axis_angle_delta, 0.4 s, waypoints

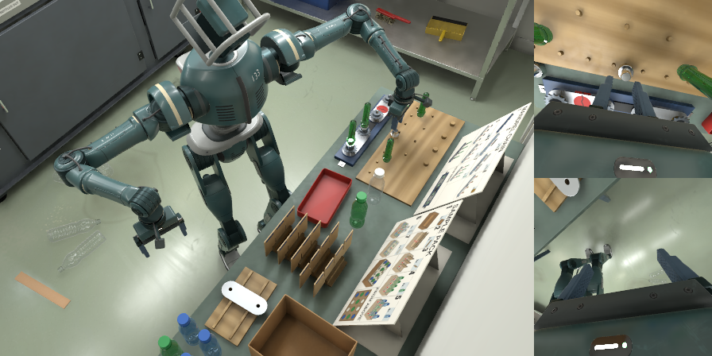R 356 -420 198, 0 0 -100, 0 -100 0, 110. L 331 521 76, -1 0 -100, 35 -94 0, 34. Base. Camera 1091 -471 1350, -52 29 -80, 55 83 -6

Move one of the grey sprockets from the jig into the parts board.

right position: 0.0 0.0 0.0
left position: -6.6 4.4 4.0; rotation: -0.50 0.80 -0.33 0.1; gripper: 4.4
base: 0.0 0.0 0.0
